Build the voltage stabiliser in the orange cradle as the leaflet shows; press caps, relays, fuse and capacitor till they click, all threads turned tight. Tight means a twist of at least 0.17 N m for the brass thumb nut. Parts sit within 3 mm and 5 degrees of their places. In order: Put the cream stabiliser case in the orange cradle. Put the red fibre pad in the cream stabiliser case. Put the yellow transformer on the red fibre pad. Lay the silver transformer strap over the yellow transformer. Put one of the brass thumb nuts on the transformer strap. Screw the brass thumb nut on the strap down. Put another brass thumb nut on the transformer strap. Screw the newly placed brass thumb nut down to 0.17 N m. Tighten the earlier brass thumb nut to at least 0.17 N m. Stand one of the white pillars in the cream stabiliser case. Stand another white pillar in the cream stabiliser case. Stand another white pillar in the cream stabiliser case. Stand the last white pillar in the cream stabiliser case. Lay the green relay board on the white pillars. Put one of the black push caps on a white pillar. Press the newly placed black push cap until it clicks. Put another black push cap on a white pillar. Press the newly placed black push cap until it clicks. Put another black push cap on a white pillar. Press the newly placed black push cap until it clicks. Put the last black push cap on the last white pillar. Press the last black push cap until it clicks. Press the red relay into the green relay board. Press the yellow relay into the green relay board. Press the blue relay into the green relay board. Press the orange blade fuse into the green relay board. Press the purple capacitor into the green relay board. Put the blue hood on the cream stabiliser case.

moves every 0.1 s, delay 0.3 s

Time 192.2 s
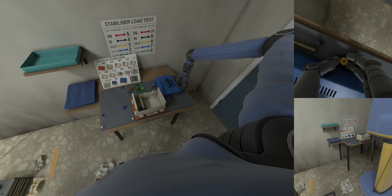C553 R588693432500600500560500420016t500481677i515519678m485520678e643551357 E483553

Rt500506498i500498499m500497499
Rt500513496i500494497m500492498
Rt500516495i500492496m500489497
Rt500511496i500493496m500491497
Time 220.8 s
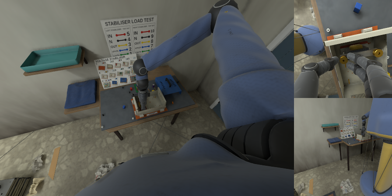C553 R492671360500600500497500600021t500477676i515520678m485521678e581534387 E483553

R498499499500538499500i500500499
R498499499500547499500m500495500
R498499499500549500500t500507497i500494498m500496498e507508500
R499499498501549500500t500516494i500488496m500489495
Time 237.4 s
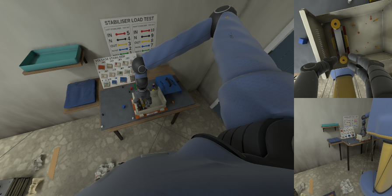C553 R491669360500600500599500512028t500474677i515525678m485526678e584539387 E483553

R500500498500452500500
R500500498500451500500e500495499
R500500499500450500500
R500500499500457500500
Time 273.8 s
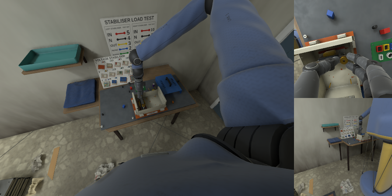C553 R484669384500600500500500600017t500479676i515519678m485519679e568516386 E483553

R499499499500538499500t500518493i500487495m500483495
R499499499500537500500t500518492i500487495m500483494e507512502
R499499499500537500500t500511495i500492497m500488496
R499498499500538500500t500513494i500491496m500487495
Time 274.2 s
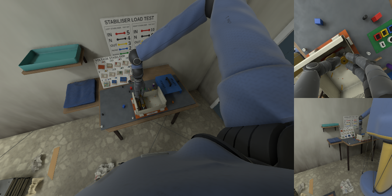C553 R483669384500600500538500592012t500482675i515516677m485518678e570520386 E483553

R499499499501538500500t500515494i500490496m500485495e506511501
R499499498501538500500t500517492i500489495m500483493
R499498498500498500500i500491496m500480492
R500499497t500517493m500477491
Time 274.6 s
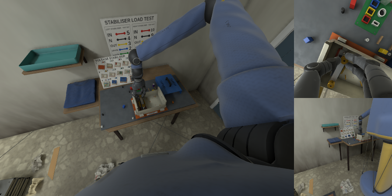C553 R483669384500600499581500558011t500483675i515515677m485518678e573525387 E483553

Rt500517493
hold
hold
R501500497500506499500
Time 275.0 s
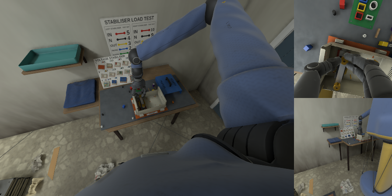C553 R483669385500600500588500548009t500484675i515512676m485520679e574525387 E483553

R501500496501511499500
R501500496501513499500
R501500496500513500500i500494498
R500500496500508500500
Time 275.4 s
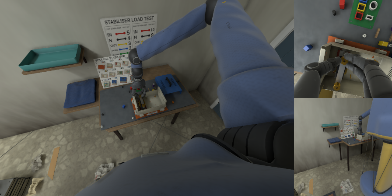C553 R483669385500600500589500545009t500484675i515512676m485520679e574526387 E483553

hold
Rm500476490
hold
R501500495499501500500
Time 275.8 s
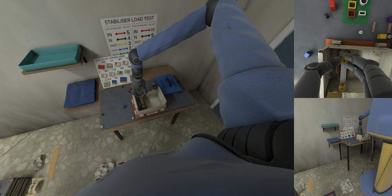C553 R483669385500600501596500529008t500484675i515511675m485520679e575527387 E483553

R501500495499503500500
R500500496499505499500i500496499
R500500495500506499500
R500500495500506500500e500501500
R501501495499504500500e501501500
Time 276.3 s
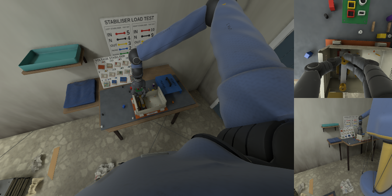C553 R483669385500600501596500528008t500484675i515510675m485519679e575527387 E483553

Re501504501
hold
Ri500498500m500475489
Rt500512495m500481493
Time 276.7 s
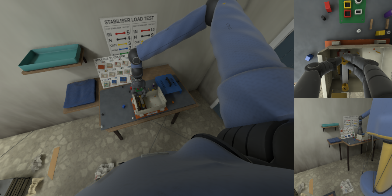C553 R483669385500600501598500520007t500485675i515510675m485519679e575527387 E483553

R501499495t500504498i500499500m500493498
R502497495500499499500t500499500i500501500m500501500
R502497495500494499500t500498500i500503500m500502500
R501498495499488500500t500498500i500505501m500503500
R501499495499476500500t500497500i500506501m500505500
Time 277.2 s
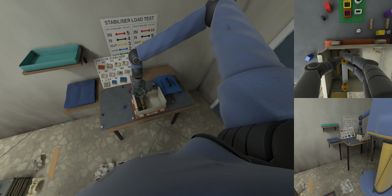C553 R483669385500600500598500520008t500484675i515510676m485520679e575528387 E483553

R501500495499465500500t500492501i500514502m500505500
R501500495500457499500t500491500i500517502m500503499e494490499
R501501497500455499500t500495501i500517503m500501499e492489499
R500500498500454500500
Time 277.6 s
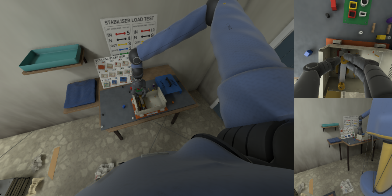C553 R483669385500600501593500538013t500481675i515511675m485523679e575526387 E483553

R500500499499454500500i500501501
R500500499499454500500i500496500e493489498
R501500499500457500500e492487498
R500499499500473500500
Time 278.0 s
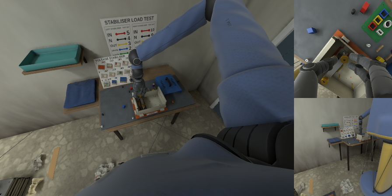C553 R484669384500600501552499586031t500473676i515529678m485525678e572521387 E483553

R500499498500490500500
hold
hold
R499498500t500504500i500496500m500496500
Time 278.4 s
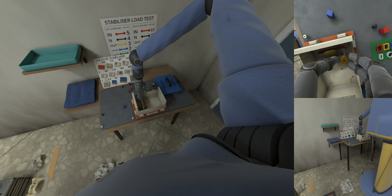C553 R484669384500600500497500600029t500474677i515526678m485525678e569517386 E483553

R498498500500501500500t500505500i500495500m500495500
Rt500505500i500495500m500495500
Rt500505500i500495500m500495500
R500499498500501500500t500505500i500495500m500495500
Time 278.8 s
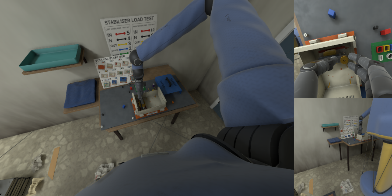C553 R484670384500600500496500600028t500475677i515525678m485525678e569517386 E483553

Rt500505500i500495500m500495500e500500500
Rt500499500i500498500m500499500
Rt500507497i500494498m500494498
R499499499500501500500t500515493i500488495m500488495
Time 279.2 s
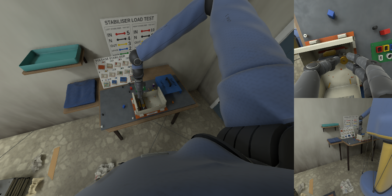C553 R484669384500600500497500600015t500481677i515518678m485519678e569517386 E483553

Rt500521490i500484493m500484493
hold
Rt500520491i500485494m500484494
hold
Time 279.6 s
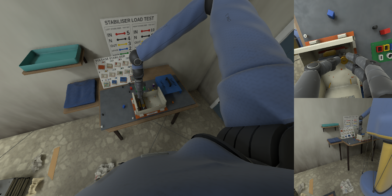C553 R484670384500600500498500600012t500483676i515517678m485517678e568516386 E483553

hold
R499497499
R499497500
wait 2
R499497499501505500500
R499497499501511500500
R499497499500513500500
R498497499500512500500
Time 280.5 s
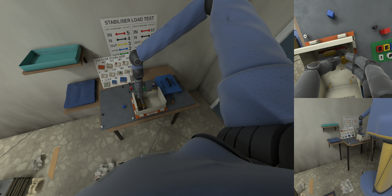C553 R484670384500600500498500600010t500483676i515516677m485516678e568516386 E483553

R499497499500508500500
hold
hold
Rt500515494i500490496m500487495
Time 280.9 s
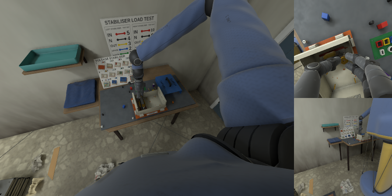C553 R484670384500600500514500599010t500483676i515515677m485517678e569518386 E483553

Rt500505498i500497499m500495499
Rt500499500i500501500m500501500
R499498499t500498500i500502500m500502500
Rt500497500i500503500m500503500
Rt500497500i500504500m500504500
Rt500494500i500508500m500505499
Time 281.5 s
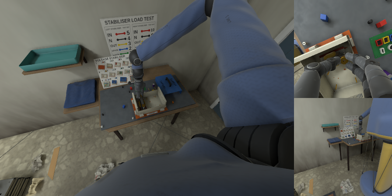C553 R483669384500600500516500599013t500481676i515516678m485519679e570518386 E483553

Ri500508500
Rt500497500i500505500
Ri500501500
R499498499
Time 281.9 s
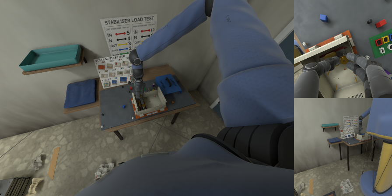C553 R483669384500600500517500599022t500477676i515520678m485523678e570518386 E483553

R499496499
R499493499m500499500
R500487499
R500483499
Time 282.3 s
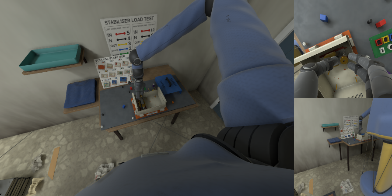C553 R483669384500600500517500599028t500474677i515525678m485525678e570518386 E483553

R500483498
R499487498
R499493499
hold
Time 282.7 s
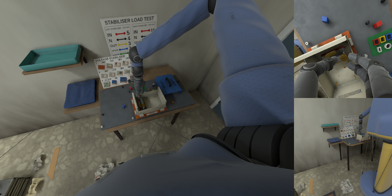C553 R484664384500600500517500599028t500474677i515525678m485524678e571515385 E483553

hold
hold
hold
hold
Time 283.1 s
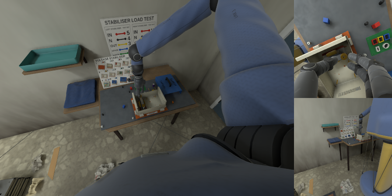C553 R484662384500600500517500599028t500474677i515525678m485524678e572513384 E483553

hold
R499489497t500491500i500509500m500509500e500493500
R498479495501501500500t500483500i500517500m500517500
R494476489501503500500t500476500i500524500m500524500
R492480480501505499500t500474500i500526500m500527500
R487486470502507499500t500474500i500527500m500527500
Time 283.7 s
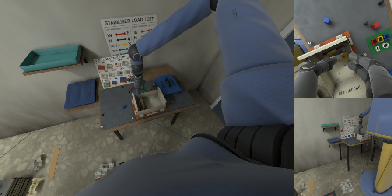C553 R483661384500600500517500599037t500469677i515529678m485529678e572514384 E483553

R482493460502510499500
R479498452502512499500e465499503
R477499449503513498500
R476499447503513498500i500501500
